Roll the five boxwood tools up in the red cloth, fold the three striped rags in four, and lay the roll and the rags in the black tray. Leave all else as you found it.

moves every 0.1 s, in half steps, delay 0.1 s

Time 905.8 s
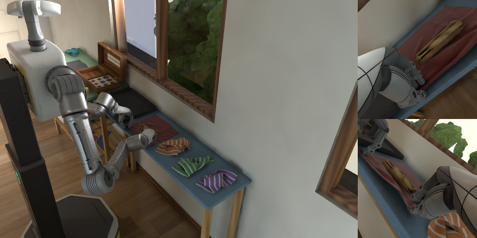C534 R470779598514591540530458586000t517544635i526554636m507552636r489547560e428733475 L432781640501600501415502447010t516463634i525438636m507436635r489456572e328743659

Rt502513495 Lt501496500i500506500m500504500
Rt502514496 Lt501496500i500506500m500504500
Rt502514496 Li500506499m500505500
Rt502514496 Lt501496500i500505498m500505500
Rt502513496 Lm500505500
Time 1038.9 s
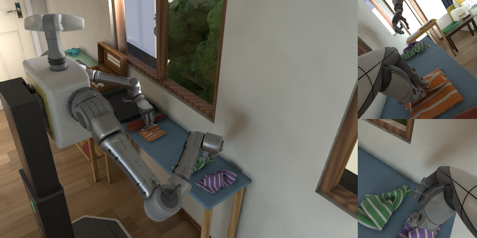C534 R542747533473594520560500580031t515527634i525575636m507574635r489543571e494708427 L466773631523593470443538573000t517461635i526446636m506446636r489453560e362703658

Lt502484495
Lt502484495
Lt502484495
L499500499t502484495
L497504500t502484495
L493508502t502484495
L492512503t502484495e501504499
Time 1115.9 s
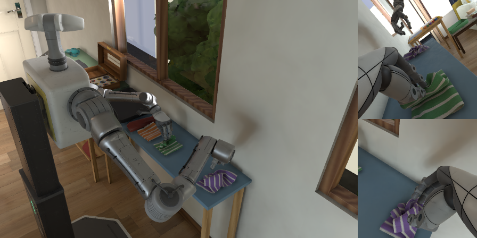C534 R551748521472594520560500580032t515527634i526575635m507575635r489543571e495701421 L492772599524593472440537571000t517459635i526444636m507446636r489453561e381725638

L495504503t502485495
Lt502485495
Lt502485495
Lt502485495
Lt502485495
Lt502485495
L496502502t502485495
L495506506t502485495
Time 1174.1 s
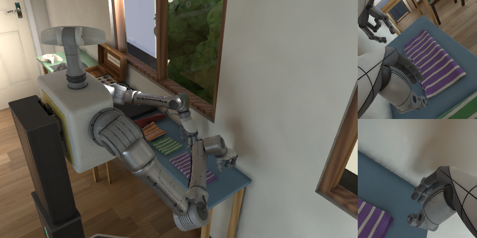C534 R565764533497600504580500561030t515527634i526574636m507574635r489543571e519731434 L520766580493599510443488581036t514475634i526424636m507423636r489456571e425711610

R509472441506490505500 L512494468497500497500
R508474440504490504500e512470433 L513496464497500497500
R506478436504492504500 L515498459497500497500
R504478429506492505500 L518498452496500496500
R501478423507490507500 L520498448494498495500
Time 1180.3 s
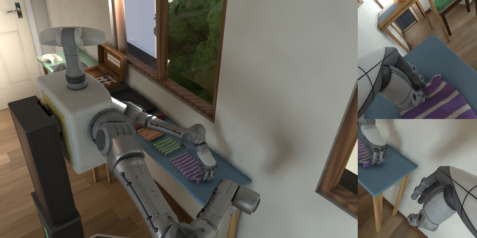C534 R564750459479597515556500583030t515527634i526574636m507574635r489543571e507680365 L542782533499600501441499581002t516465633i525448635m507446634r489456569e447721579

Lt501490498m499505498r500500497
L494502500t501490498i499505498r500500497
L494496500t501490498r500499497
L496488502t501490498m499506498r500499497
L495478503t501490497r500499497
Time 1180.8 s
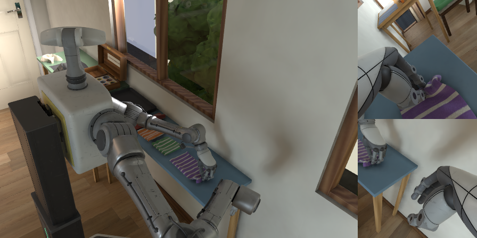C534 R565750459478596515556500583030t515527634i526574636m507574635r489543571e507680365 L542781533499600501441499581000t516464634i526448635m507448634r489455564e447721580

L495472503t501490497i498506498r500499497
L495470503t501490497
L493472505t501491498m500504498r500499499
L493472507t501490498m500505498
L492476509t501490497
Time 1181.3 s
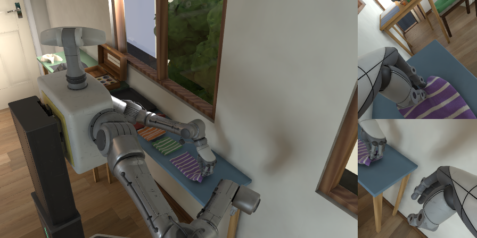C534 R565750459479597515556500583030t515527634i526574636m507574635r489543571e506680365 L541775534499600501441499581000t516463634i525449635m506449635r489454560e446720582

L493480507t501489497
L495488503t501489497
Lt501489497
L497498500t501489497m500505497
Lt501489497
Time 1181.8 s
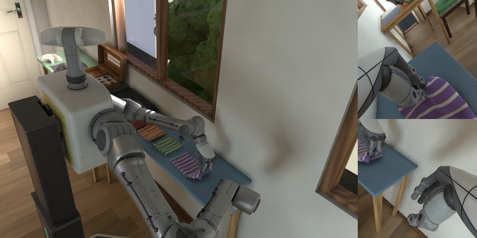C534 R565750459479597515556500583030t515527634i526574636m507574635r489543571e506680365 L541772535499600501441499581000t516463634i525448635m506449635r489454560e445719585

Lt501489497
Lt501489497
Lt501489497
L497496500t501489497
L493490507497500497500t501489497
L485482516494498495500t501489497
L476474530490498494500t501489497
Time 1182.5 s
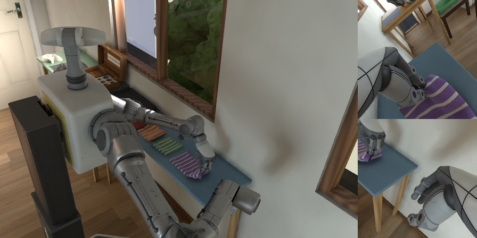C534 R565750459478596515556500583030t515527634i526574636m507574635r489543571e506680365 L540770536500600500441501581000t516463634i525448635m507449635r489454560e445719585

L470470537488498492500t501489497
L465472546487498491500t501489497
L462478549487500491500t501489497
L461482553485500490500t501489497
L458488556485500490500t501489497
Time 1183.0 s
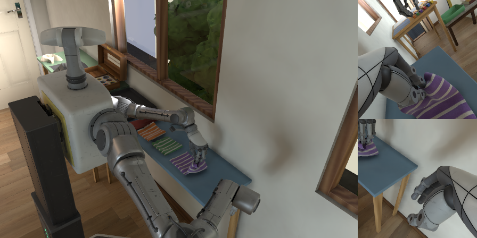C534 R564750459479597515556500583030t515527634i526574636m507574635r489543571e506680365 L532764546509599489440514579000t516463634i525448635m507449635r489454560e432722595

L458498556485500490500t501489497
L459508555485498490500t501489497
L462516549487498491500t501489497
L466522545487498491500t501489497
L472528537488498492500t501489497
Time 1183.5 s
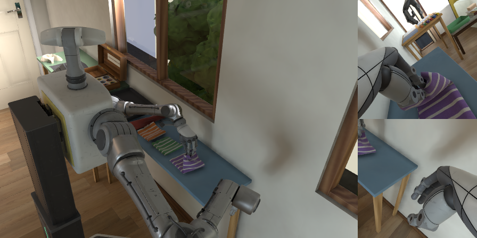C534 R564750459479597515556500583030t515527634i526574636m507574635r489543571e506680365 L523765559519596477442530576000t516463634i525448635m507449635r489454560e415724602

L478532531491500495500t501489497
L482530524493500496500t501489497
L487524518t501489497
L489514509499500499500t501489497
Lt501489497
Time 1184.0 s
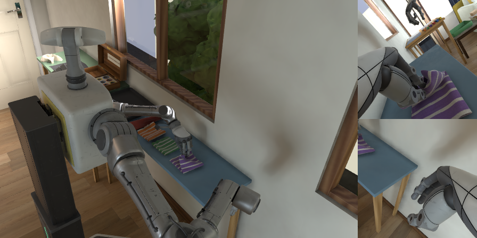C534 R565750459479597515556500583030t515527634i526574636m507574635r489543571e507680365 L518772566523593471442537573000t516463634i525448635m507449635r489454560e408726602

Lt501489496
Lt501489496
Lt501489497
Lt501489497
Lt501489497
L497500500t501489497
L495502503499496499500t501489497
L492504503499492499500t501489497
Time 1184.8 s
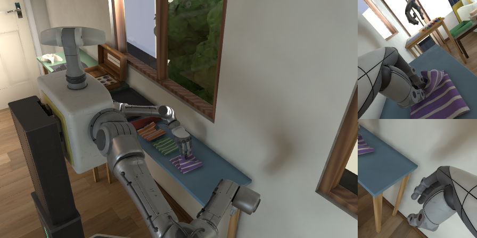C534 R565750459479597515556500583030t515527634i526574636m507574635r489543571e507680365 L518773566523593471442537573000t516463634i525449635m507449635r489454560e408727602

L486506506500486500500t501489497
L485508508500484500500t501489497
L486506506500486500500t501489497
L490504505500488500500t501489497
Lt501489497
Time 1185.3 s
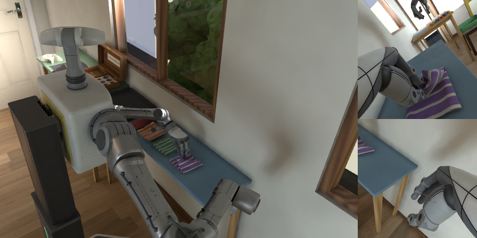C534 R564750459479597515556500583030t515527634i526574636m507574635r489543571e507680365 L516775567526593473434537565000t516463634i525448635m507449635r489454560e401729601

L496500502t501489497
Lt501489497
Lt501489497
Lt501489497
Lt501489497
Lt501489497
Lt501489497
Lt501491497i499504498m499503498
Lt500499499i501490502m500492500r500501504
Lt499508500i501484502m500480501r500500507
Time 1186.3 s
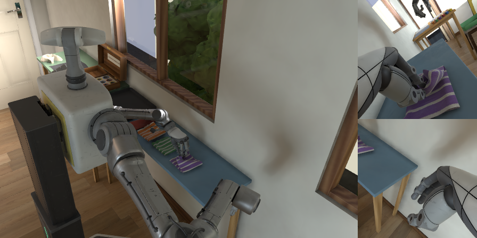C534 R565750459479597515556500583030t515527634i526574636m507574635r489543571e507680365 L515775568527593474433537564000t516462634i526448635m507449635r489454561e400730600

Lt498512500i500480500m500483500r500502510
L496496502501500501500i500485500m500484500r500502507
Lt499505500i499491499m500492500
L497496503503500503500
L497494503504500504500
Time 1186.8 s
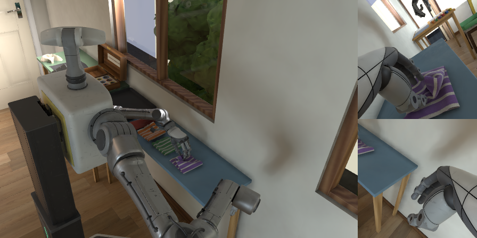C534 R565750459479597515556500583030t515527634i526574636m507574635r489543571e507680365 L515775568526593474433536565031t515473634i526426636m507426635r489456571e400730601

L496488504507502507500
L495484503509504508500
L495482503510504509500
L493480505510504509500
L495474506512504511500
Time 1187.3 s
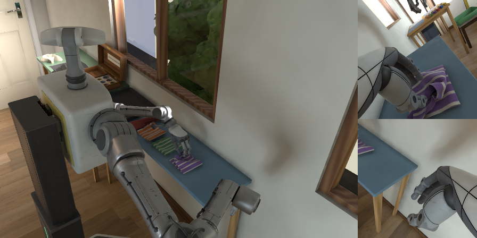C534 R565750459479597515556500583030t515527634i526574636m507574635r489543571e507680365 L514772569519596481432527568032t515473634i525425635m507425635r489457571e402727603

L493468507513506512500
L493464507513508512500
L492460509515508513500
L493462507513508512500
L493468505510506509500
